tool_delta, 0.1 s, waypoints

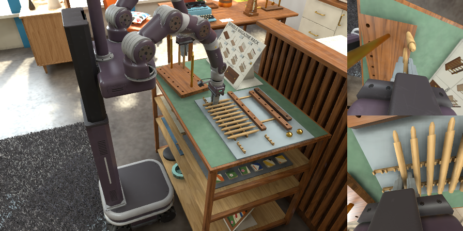R 219 883 1234, 0 100 0, 34 0 -94, 14. L 62 773 1614, 0 100 0, 89 0 46, 14. Base. Camera 908, 0 62 79, 100 1 0

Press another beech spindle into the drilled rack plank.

R500500500500500501486 L500500511499501500486 B500500500
